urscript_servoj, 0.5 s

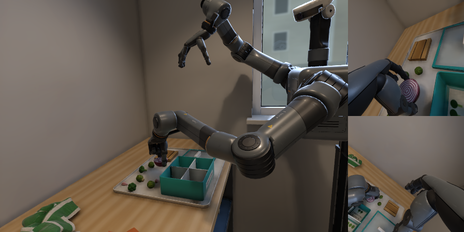R joints 115 42 -58 79 -99 102 -120, 503 51 477, 0 0 -100, 100 0 0, 96, tips 17 -13 122, 29 106 123, 6 107 125, -18 107 121. L joints 41 47 -38 97 62 -62 -1, 647 150 75, 2 -1 -100, -73 69 -2, 34, tips 16 -10 123, 26 -77 125, 6 -44 68, -13 -40 60. Torso joints 670. Base. Camera 271 928 427, 35 -92 -19, -94 -35 -6
servoj([2.0049, 0.7384, -1.0157, 1.3780, -1.7209, 1.7837, -2.0913]) # right
rq_move(0) # right
set_thumb([0.017, -0.013, 0.122]) # right
set_index([0.029, 0.106, 0.123]) # right
set_middle([0.006, 0.107, 0.125]) # right
set_ring([-0.018, 0.107, 0.121]) # right
servoj([0.7095, 0.8261, -0.6579, 1.6915, 1.0861, -1.0778, -0.0206]) # left
rq_move(164) # left
set_thumb([0.016, -0.010, 0.123]) # left
set_index([0.026, -0.077, 0.125]) # left
set_middle([0.006, -0.044, 0.068]) # left
set_ring([-0.013, -0.040, 0.060]) # left
set_torso([0.670])
set_base([0.000, 0.000, 0.0000])

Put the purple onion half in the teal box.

servoj([2.0065, 0.7378, -1.0156, 1.3762, -1.7209, 1.7846, -2.0922]) # right
servoj([0.6346, 0.8680, -0.6435, 1.8881, 0.7436, -1.1802, 0.5091]) # left
rq_move(204) # left
set_thumb([0.018, -0.019, 0.123]) # left
set_index([0.025, -0.067, 0.124]) # left
set_middle([0.006, -0.044, 0.064]) # left
set_ring([-0.013, -0.041, 0.057]) # left
set_base([0.000, 0.000, -0.0004])
